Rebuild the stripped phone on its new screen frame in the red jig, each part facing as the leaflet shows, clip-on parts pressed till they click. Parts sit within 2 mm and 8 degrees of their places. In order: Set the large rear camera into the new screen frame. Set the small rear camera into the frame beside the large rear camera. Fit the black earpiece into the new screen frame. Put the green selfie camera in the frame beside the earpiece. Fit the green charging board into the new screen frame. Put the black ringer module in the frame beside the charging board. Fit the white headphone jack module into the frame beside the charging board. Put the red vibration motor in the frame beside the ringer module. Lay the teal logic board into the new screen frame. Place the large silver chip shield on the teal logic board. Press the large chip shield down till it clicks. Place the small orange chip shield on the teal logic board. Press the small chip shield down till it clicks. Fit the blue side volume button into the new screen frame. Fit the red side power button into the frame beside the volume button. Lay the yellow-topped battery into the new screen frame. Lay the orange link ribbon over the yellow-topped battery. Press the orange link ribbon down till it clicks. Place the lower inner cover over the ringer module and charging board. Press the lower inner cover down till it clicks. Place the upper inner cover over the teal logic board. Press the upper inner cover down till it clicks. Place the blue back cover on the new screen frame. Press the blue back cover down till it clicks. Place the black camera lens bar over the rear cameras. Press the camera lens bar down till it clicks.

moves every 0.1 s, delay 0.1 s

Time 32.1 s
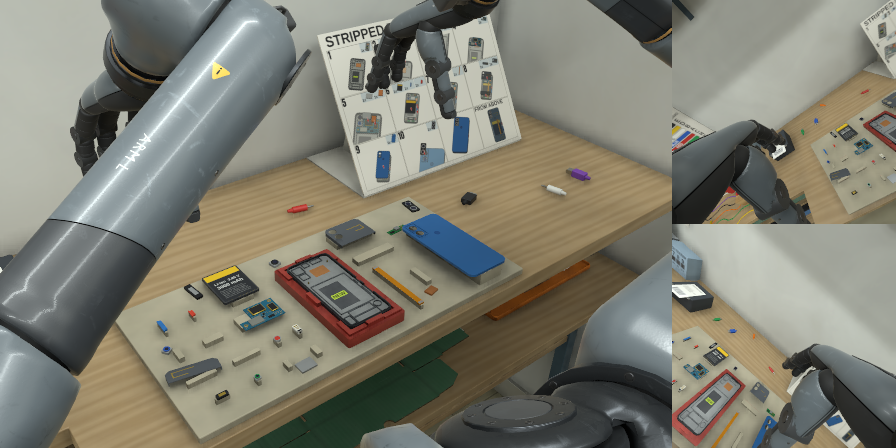C533 R522586455500600500433500575096t517487622i529606624m506607625r482607621e617577449 L457581389501600500566499424096t517513622i529394623m506393625r482393621e451576293

hold
Rm500498500
Rm500481499r501490501
Rm500456486r504458495
Ri500499500m500446464r505437468
Rm500460458r503450449
Rm500483470r501479455
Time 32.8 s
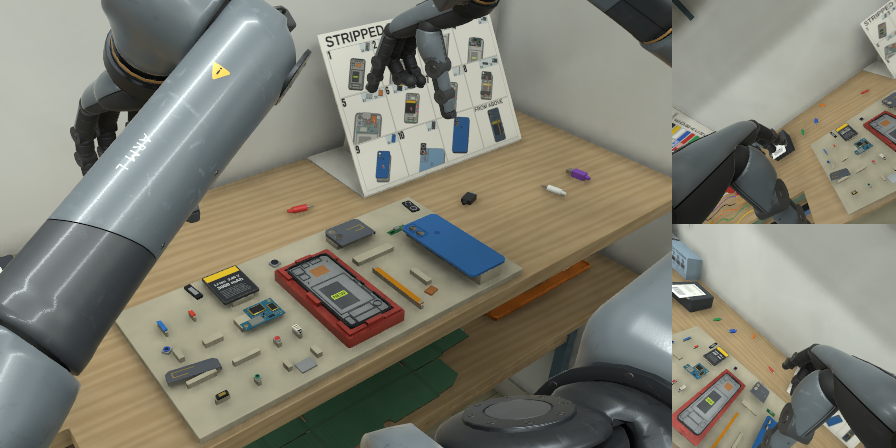C533 R522585455500600500433500575075t517487622i529605624m506553599r487549602e617577449 L457581389500600500566499424096t517513622i529394623m506393625r482393621e451576293

hold
Rm500499494r500500493
Ri500499501m500500496
R500499500t500506502i499489502m500500497r500500499
R500498500t500511502i498484500
